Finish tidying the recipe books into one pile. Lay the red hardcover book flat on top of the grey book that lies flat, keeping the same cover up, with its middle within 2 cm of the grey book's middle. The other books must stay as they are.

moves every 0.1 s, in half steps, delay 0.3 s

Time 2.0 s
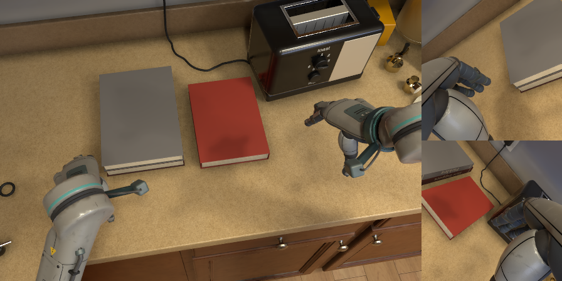C561 R548659337500600501455499589093t515490622i521603619m504605623r487605619l472601598e641626284 L442679323500600500544500410093t515510622i521397619m504395623r487394619l472398598e430685234

hold
Lt507496501i500497499m500499500
Lt534477501i501491496m500490498r500496499
Lt556447489i503477487m500481494r498486493l497496497
Lt550422469i505471479m500466482r497476485l494491493
Lt513415455i504475479m501470481r496471477l491485487
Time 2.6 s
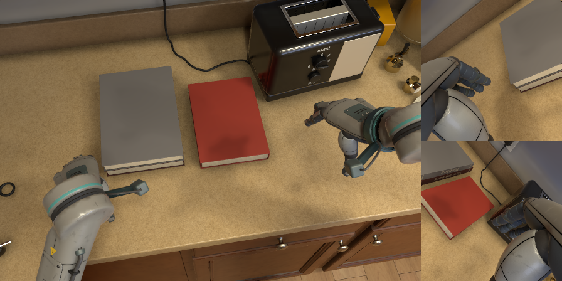C561 R548659337500600501455499589093t515490622i521603619m504605623r487605619l472601598e641626284 L443679323500600500544500410093t517509622i521396619m504395623r487394619l472398598e430685234

Lt485437463r497479481l492486485
Lm500491491
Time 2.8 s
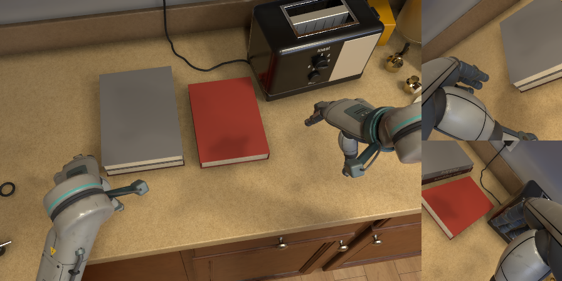C561 R548659337500600501455499589093t515490622i521603619m504605623r487605619l472601598e641626284 L443679323500600500544500410087t551487623i522385614m504385621r487389617l471397598e430685234

Lt490489492m500494494l498497495
Lt493495498i500499498r499499498l499499499
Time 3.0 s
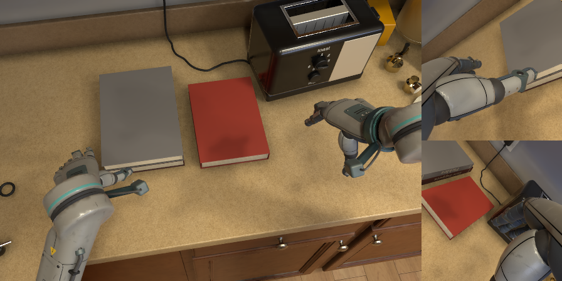C561 R549659337500600501455499589093t515490622i521603619m504605623r487605619l472601598e641626284 L443679323500600500544500410052t579431595i526366599m504362608r484370605l466389592e430685234

Rt507504501i500503499m500501500
Rt534523501i501509496m500510498r500504498 Lm500499499
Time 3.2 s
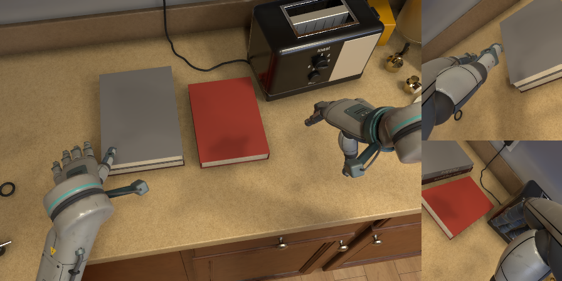C561 R549659337500600501455499589093t515490622i521603619m504605623r487605619l472601598e641626284 L442679323500600500544500410028t563401577i526361594m505355601r483360595l461381582e430685234

Rt556553489i503523487m500522492r498514493l497504497
Rt550578469i505529479m500531485r497523486l494509493
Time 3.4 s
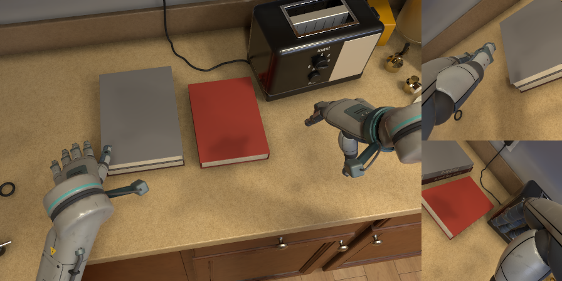C561 R548659337500600501455499589093t515490622i521603619m504605623r487605619l472601598e641626284 L443679323500600500544500410027t559398574i526360593m504351598r483359593l461380581e430685234

Rt514585455i504525479m501533477r496528479l491515487
Rt483564463l492514485
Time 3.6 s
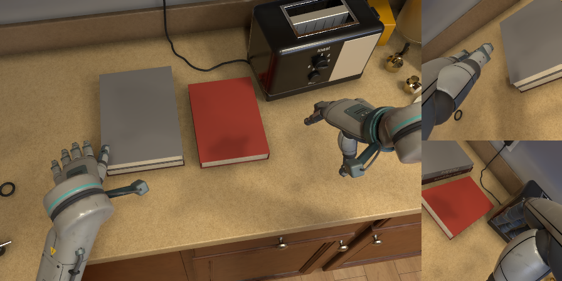C561 R549659337500600501455499589093t527496624i522607618m504608623r487606619l472601598e641626284 L443679323500600500544500410026t557396574i526360592m504351597r482359593l460380581e430685234

Rt477534480m500511489
Rt487511494r499505494l498503495
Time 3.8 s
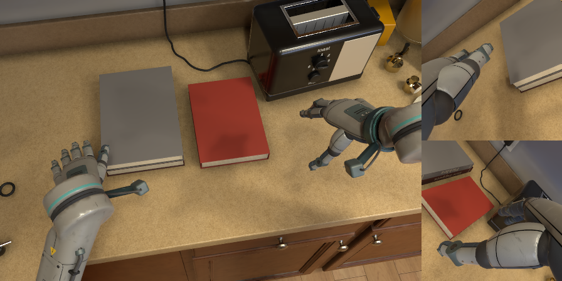C561 R548659337500600501455499589072t573539612i524626607m504627615r486619612l469606596e641626284 L443679323500600500544500410026t556396575i526360592m504350597r482359593l460380581e430685234

Rt494504499i500501498l499501499
R496500503498502502500 L505500505500498498500
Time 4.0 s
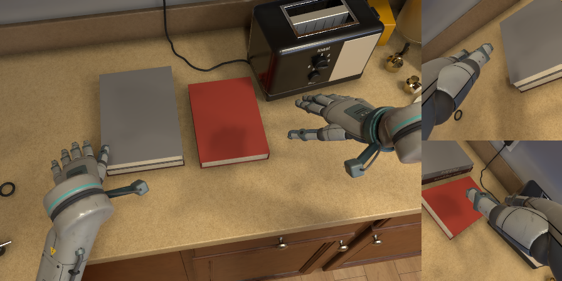C561 R548659337500600501455499589036t571591581i526638595m505646601r483636599l463616586e641626284 L442679323500600500544500410026t556396575i526360592m504350597r482359593l460380581e430685234

R491500506495506507500 L514498512501496494500
R486502510492512511500 L528498522500494488500
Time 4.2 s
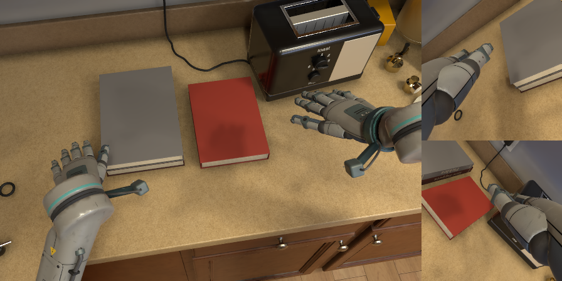C561 R548659337500600501455499589027t559602575i526639593m504649597r483639595l461620581e641626284 L443679323500600500544500410026t556396575i526360592m504350597r482359593l460380581e430685234

R478504516488516516500t500501499 L538496532499490484500
R473504521485518521500 L545496539501488480500
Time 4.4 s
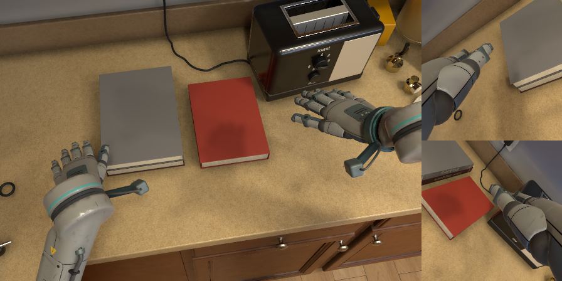C561 R548659337499600500456499590027t557603575i526640592m504649597r483641593l460620581e640626284 L443679323500600500544500410026t556396575i526360592m504350597r482359593l460380581e430684235

R471504523484520523500 L550496545500486478500
R472504525484522525500t501500500 L552496546500484478500
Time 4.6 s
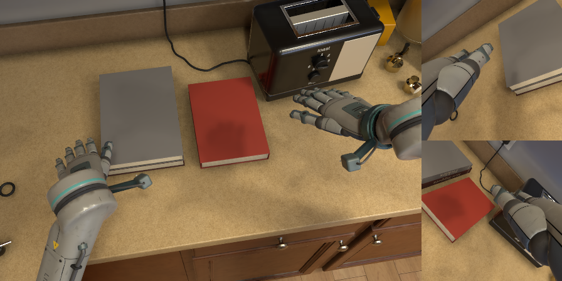C561 R546659338495600497459500591026t555603575i526640592m504649597r483641593l460620581e639626284 L446679325505600500546498411026t556396575i526360592m504350597r482359593l460380581e430683236

R470506525484524525500t499500500 L552496546500486476500
R472506527482522523500t499500500 L550496545500486476500
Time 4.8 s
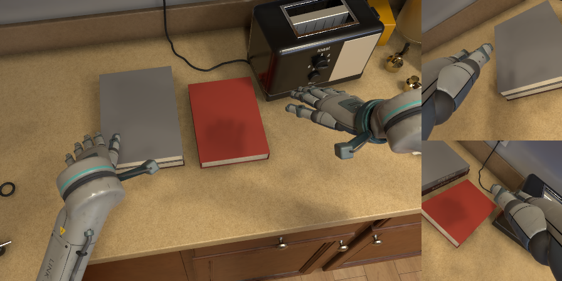C561 R543660340488599493465503594026t556604575i526640592m504649597r483641593l460620581e638625286 L451679329512599500550494414026t556396575i526360592m504350597r482359593l460380581e430679240

R472506529482522523500e487510522 L548496545500486478500
R475508531484522523500 L548498547500486478500
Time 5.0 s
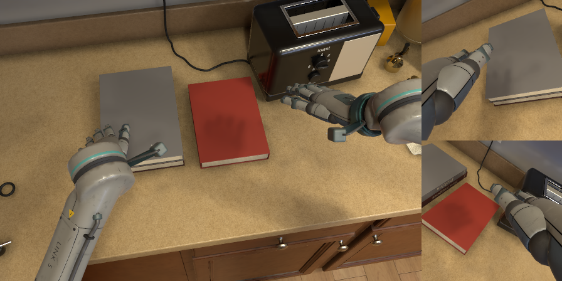C561 R540660342478597488473506596026t557604574i526640592m504649597r483641593l460620581e636625287 L457678334520598501555490417026t556396575i526360592m504350597r482359593l460380581e430675244

R475510531484524525500 L548500547502486477500
R477510532484524525500 L546500545502484475500
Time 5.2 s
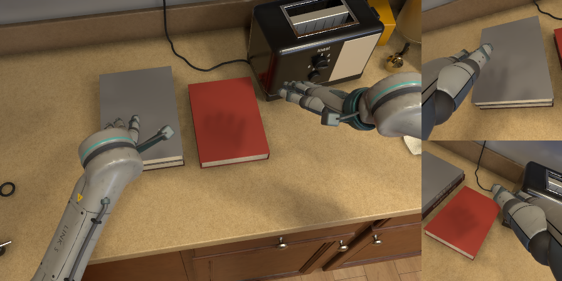C561 R536661345468593483481511597026t555604574i526640592m504649597r483641593l460620581e634626289 L463678339529596502558484420026t556396575i526360592m504350597r482359593l460380581e431672249

R477510532484522523500 L544500544500484476500
R479510534484522523500 L542500544500486476500
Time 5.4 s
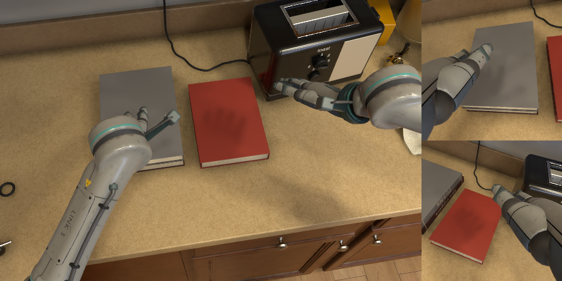C561 R533661348459589480487516598026t555604574i526640592m504649597r483641593l460620581e632627291 L468677344537593503560479423026t556396575i526360592m504350597r482359593l460380581e431669253

R481512533484522525500 L538500544502486477500
R483512533484522525500 L537502543502486477500
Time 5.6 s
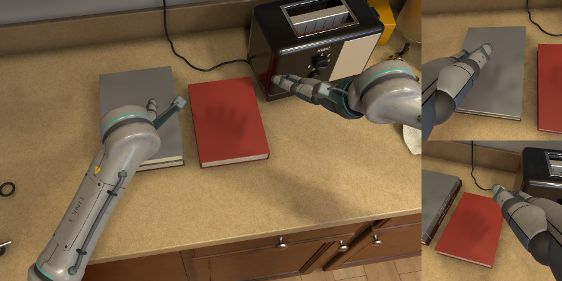C561 R530662352449583479495521598026t555604574i526640592m504649597r483641593l460620581e631627293 L474677350545589506562474426026t556396575i526360592m504350597r482359593l460380581e432667256

R485514533484522523500e495514519 L535502541500484478500
R485514535484524523500e495514517 L533504541500484476500
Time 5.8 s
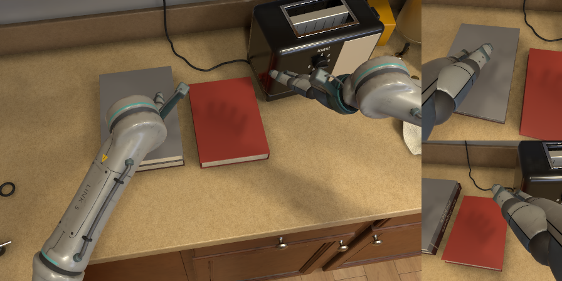C561 R527663355440577478500527596026t555604574i526640592m504649597r483641593l460620581e630628295 L479677354552585508564468430026t556396575i526360592m504350597r482359593l460380581e434664260

R487516534484524523500 L531504540500486476500
R489518534484522525500 L527506538500486478500
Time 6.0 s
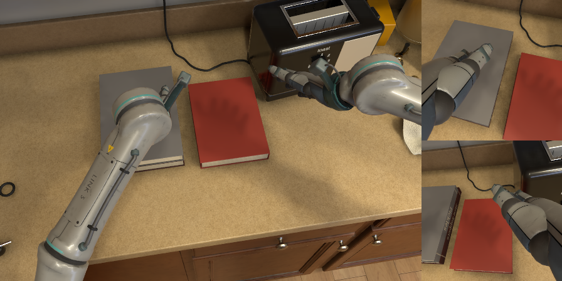C561 R525664359431570479505534594026t555604574i526640592m504649597r483641593l460620581e629629296 L483677359559580512564463433026t556396575i526360592m504350597r482359593l460380581e435663263

R491520534484522525500 L524504535502486477500
R493520534484522523500 L524506533502484477500e505508517
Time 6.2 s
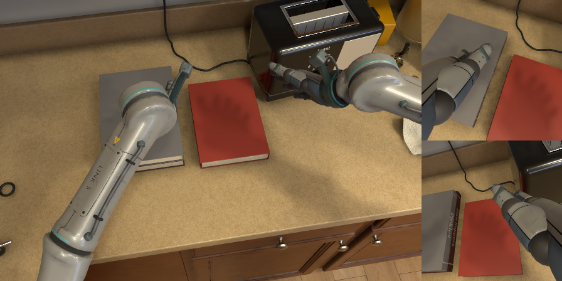C561 R523665363424562481510540591026t555604574i526640592m504649597r483641593l460620581e628631298 L487677364565574515565457437026t556396575i526360592m504350597r482359593l460380581e436662266

R495522531482524523500 L519508531500484476500
R497522531482524523500 L515510530500486476500
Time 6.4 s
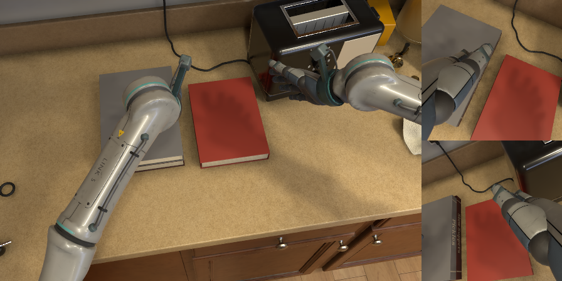C561 R522667367417554484514547587026t555604574i526640592m504649597r483641593l460620581e628632300 L491678368570569519564451441026t556396575i526360592m504350597r482359593l460380581e437661268

R499524531484522523500 L513510528500486478500
R501524528484522523500 L510508525500484478500
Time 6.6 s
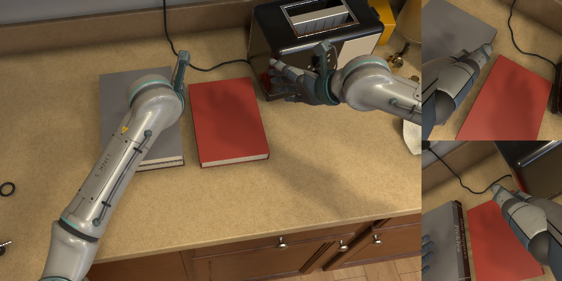C561 R521669371412545488516554583026t555604574i526640592m504649597r483641593l460620581e627634301 L494678372575562523563446444026t556396575i526360592m504350597r482359593l460380581e438662270

R505528528484522523500 L508510523500484476500
R506526525485522523500 L503512520500486478500
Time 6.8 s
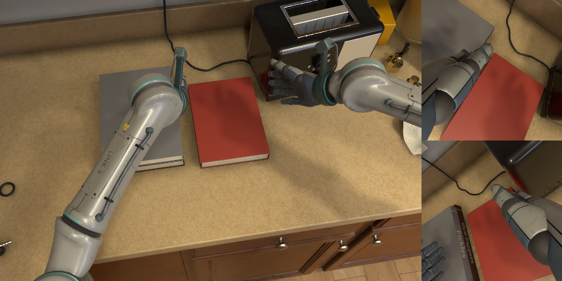C561 R520671375407536493518561577026t555604574i526640592m504649597r483641593l460620581e627635302 L495679376579555527560440448026t556396575i526360592m504350597r482359593l460380581e438663272

R506526521485520521500 L499512516501488482500
R505520515488516516500 L498508511502490486500
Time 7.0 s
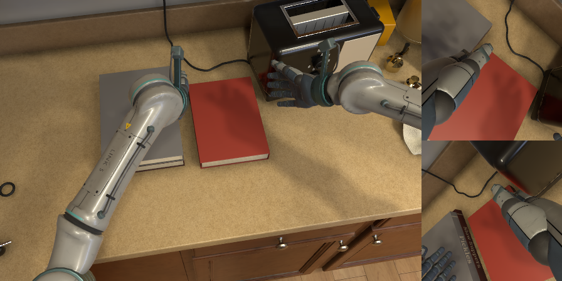C561 R520673378404528499519567571026t555604574i526640592m504649597r483641593l460620581e626636303 L497679379582548532558435451026t556396575i526360592m504350597r482359593l460380581e438663273

R504514512491510510500 L497506505500494490500
R503506506497504505500 L498502502499496494500
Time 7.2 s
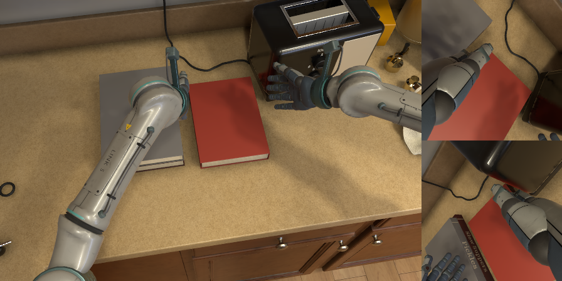C561 R521676381402519505518573566026t555604574i526640592m504649597r483641593l460620581e626637304 L498680381584541536554430454026t556396575i526360592m504350597r482359593l460380581e438664273

hold
hold
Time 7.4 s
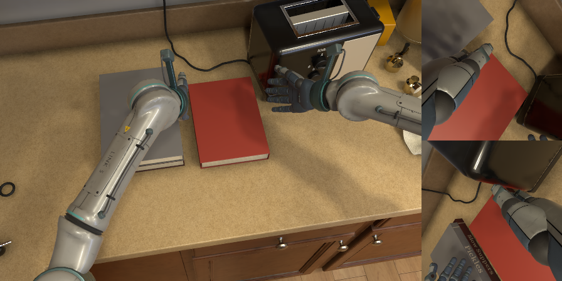C561 R521678383401513511517577561026t555604574i526640592m504649597r483641593l460620581e626637305 L497681383584536539552427456026t556396575i526360592m504350597r482359593l460380581e438665272

R500500500i500499501
R502506498i501500500 L502506498
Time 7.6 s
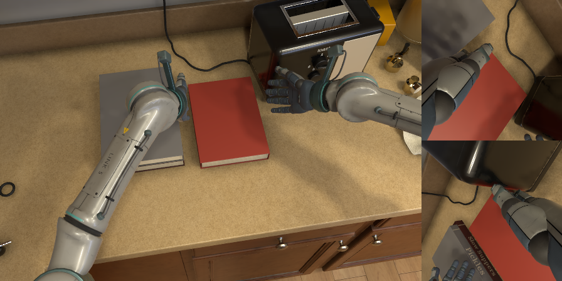C561 R521679384401511512516579560026t555604574i526640592m504649597r483641593l460620581e626638305 L497682383585534541551425457026t556396575i526360592m504350597r482359593l460380581e438665272

R501516496 L503516495
R502530498e501508506 L502532498
R500546498e500514510 L500546500
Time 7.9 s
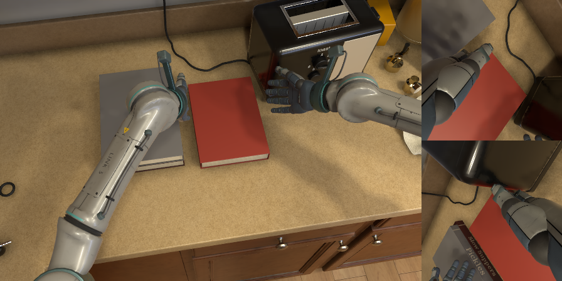C561 R522679384401511512516579560026t555604574i526640592m504649597r483641593l460620581e626638305 L497682383585534541551425457026t556396575i526360592m504350597r482359593l460380581e438665272

R500554500e496514513 L498554500
R498552500e494512511 L498552500
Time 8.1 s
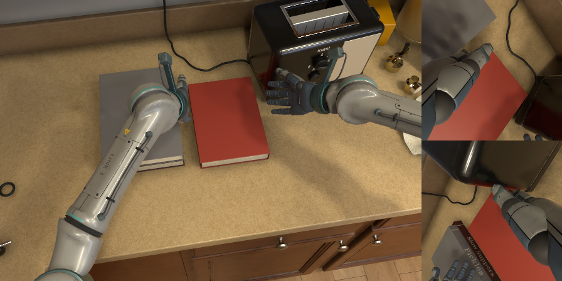C561 R522680384401511512516579560026t555604574i527640592m504649597r483641593l460620581e626638305 L497683382585534541551425457026t556396575i526360592m504350597r482359593l460380581e437666272

R496544499e489510510 L504544499
R491534497e487506508 L508532501
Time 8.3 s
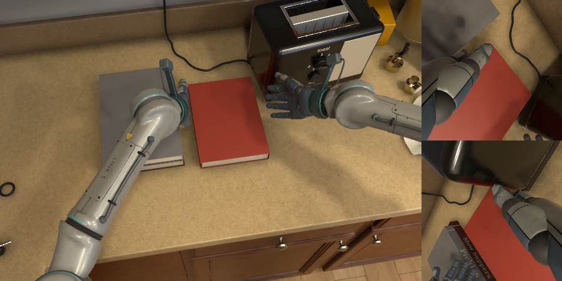C561 R522685383401511512516578560026t555604574i527640592m504649597r483641593l460620581e626639306 L498688382585534541551425457026t556396575i526360592m504350597r482359593l460380581e437667271

R483520497498502502500 L514520502502500498500
R477508494499500504500 L522510500501500496500
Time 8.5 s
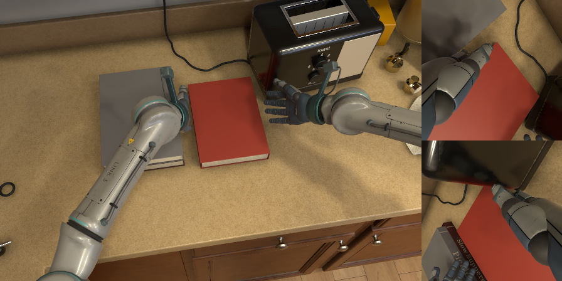C561 R522691384401511512516578560026t555604574i527640592m504649597r483641593l460620581e626641308 L497694382585534541551425457026t556396575i526360592m504350597r482359593l460380581e436669271

R476502492499500506500 L526502500501500494500r501502502
R478498491499500508500m500499501 L533498501501500492500r500502502e504506510
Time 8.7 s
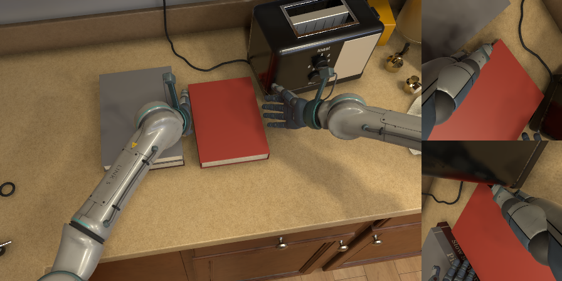C561 R521695383401511512516578560026t555604574i527640592m504649597r483641593l460620581e624642308 L498697383585534541551425457026t556396575i526360592m504350597r482359593l460380581e436670271

R476498492498498511500m499499502l500499501 L533498501500502490500r499503503l499501502
R474498492m499499502r498497504l499498502 L533498503500502488500
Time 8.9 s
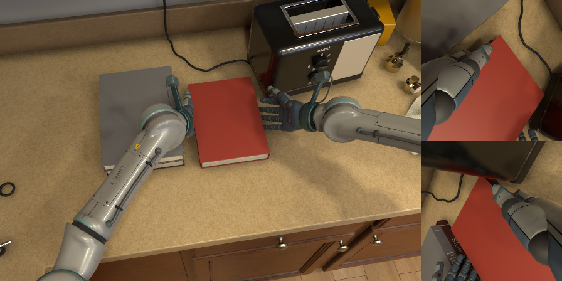C561 R518696383401510513515579559026t555604574i527640592m504650596r483642591l460620581e622641309 L500699383585533541550425457027t556396575i526360592m505349596r482357592l461379581e437670271

Rm498497504r497496506 L531498503m498504506r499504506
Rm498496506r496495507l498495507 Lr498506508l498505507
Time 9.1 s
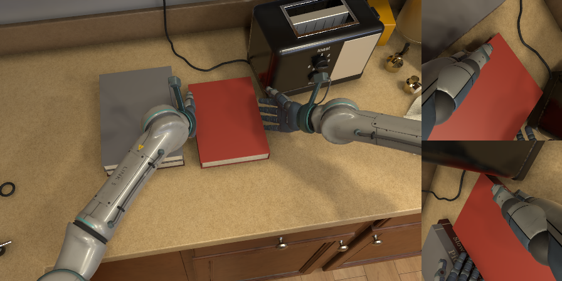C561 R518696382401509513515579560028t555604574i527640592m505652593r484645588l461622578e621641309 L501698383585532542550425457028t556396575i526360592m505346592r483354587l461376576e437670272

Rm498495507r496493510l498493509 Lm498506508r498507509
Rm498494508r496490512 Lm498508510r498508510l498506508
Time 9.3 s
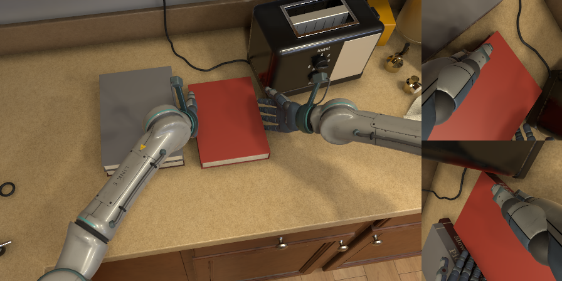C561 R517695382401509513515579559029t555604574i527640592m506654591r484647585l462624576e620640309 L502698383585532542550425457029t556396575i526360592m505345589r483353585l461375574e437670272

Rm498493509r496489513l497494507 Lm499508511r499509511l498507509
R478498491m498493510r496489513l498494508 L524496500m499509512r499509512l499508511
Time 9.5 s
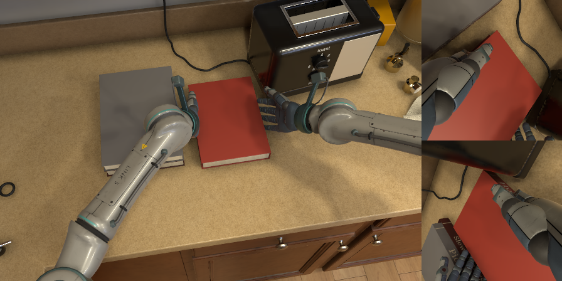C561 R517695382401510513516579560029t555604574i527640592m506655590r484648584l461625575e620640308 L502698383585532542550425457029t556396575i526360592m505344589r483352584l461375574e437670273

R478492491m498492510r496491511l498492509 L524492500m499510513r499510513l499510512
R478480491l499493509 L524480500m499512514r499511514l499510513
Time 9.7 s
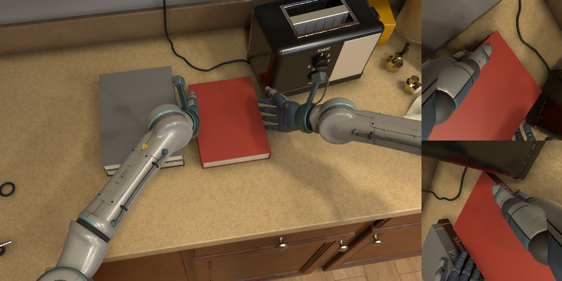C561 R517695382401510514516579560028t555604574i527640592m505654591r483646586l461624576e620640308 L503698383585533542550425457029t556396575i526360592m504345589r482353584l460375574e437670273

R476464490m499492510r497490512l499491510 L526464500m500513515l499509511
R476444490m501491511r499488513l501491510 L528444499r501511513l501510511
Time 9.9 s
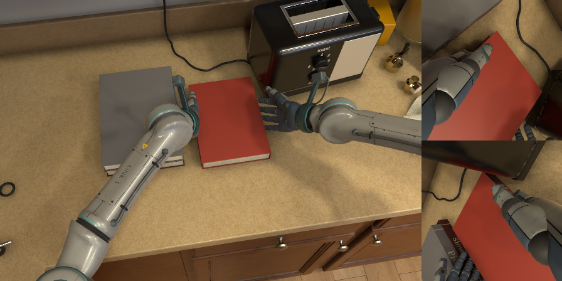C561 R517695382402511514517579560028t555604574i527640592m504653592r483646587l460623577e620639308 L502698383585533542551425457029t556396575i526360592m504345590r482353585l460375574e437670273

R476426490m502490512r500488514l502490511 L528430497m501512514r502512514l501510512
R476422490r500487515l502491510 L530426497m502513514l501511512
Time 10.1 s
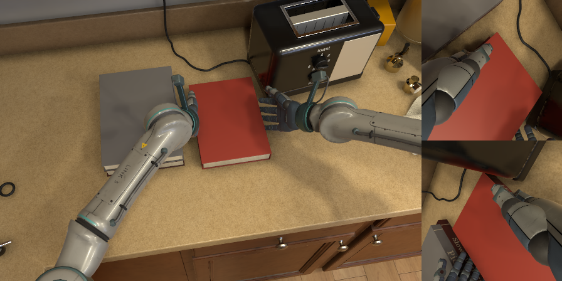C561 R517695383402511514517579559028t555604574i527640592m503653592r481646587l458623577e620639308 L502697383585533542550425458028t556396575i526360592m503346592r481354587l459376576e437670272

R474424490m503490512r500487514l502492509 L530428499m502514514r502513514l501511512
R472438490m503489513r501486515l502492509 L530442499504504485500m502514515r502514515l501513513
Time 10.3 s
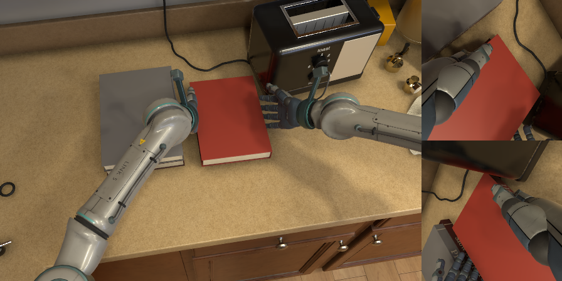C561 R517691383402512514518579559028t555604574i527640592m502654592r480645587l458622578e621638307 L502693383585533542551425458028t556396575i526360592m503347593r481355588l459377577e437668273

R472450490m503488513r501486516l502492510e510516511 L530456499m501514514r502514515e503500508
R472466488l502491510 L532472499
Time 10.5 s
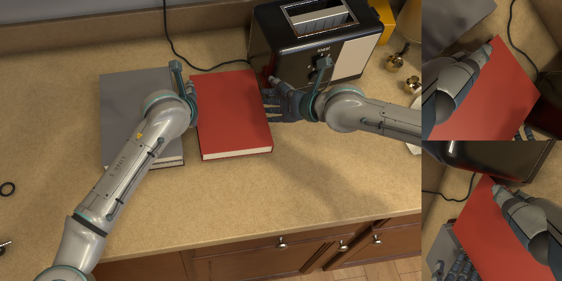C561 R518684382402512514518579559028t555604574i527640592m502653593r480645588l458622578e622636305 L502686383584534542551425458027t556396575i526360592m503348594r481356589l459378578e438666273

Rm503488513r500484517l502491511 L532484499m501513513r501514514l501512511
Rm502485514r500482518l502489512 Lr501513513
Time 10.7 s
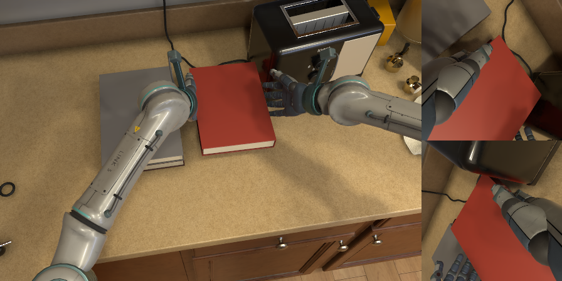C561 R518678383402512514518579559028t555604574i527640592m503653593r481645588l459622578e622634304 L502680383584534542551425458026t556396575i526360592m504350596r482357591l460379580e439664273

R470486489m502485515r500482518l502489512
Rr500482518 Ll500510510
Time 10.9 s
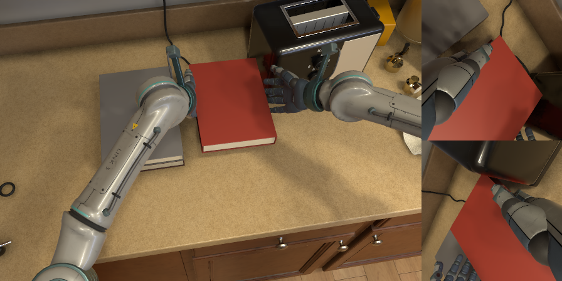C561 R518676383402513514519579559027t555604574i527640592m504652594r482645589l460622579e623635304 L501678383584534542551425458026t556396575i526360592m504350597r482358592l460380581e439664274

Rm501486514l501491510
Rm501486514l501491509 Lm500512512
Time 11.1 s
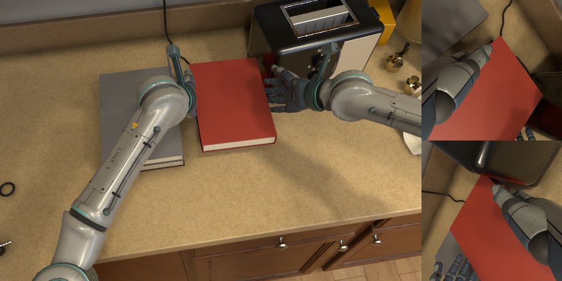C561 R518676383402513514519579558027t555604574i527640592m504651595r483644590l460621580e623635304 L501678383584534542551425458026t556396575i526360592m505351597r483358593l461381582e439664274

Rm501485514r499484516l501489510 Ll500512511
R462486488m501486514r499484515l502488511 L530490497
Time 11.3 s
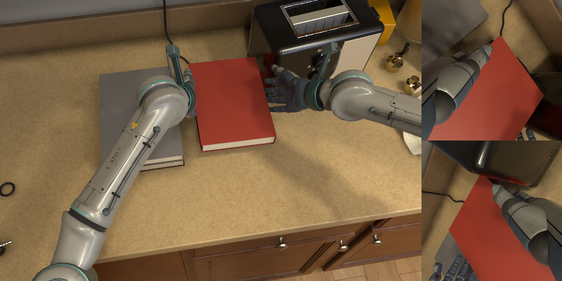C561 R518676383402513514519579558026t555604574i527640592m505650596r483643591l460620582e623634304 L501678383584534542552426458026t556396575i526360592m505351597r483358593l460380581e439664274

R449486486l501491508 L518490497
R431486485l501492508 L500492498r500512512l500512511
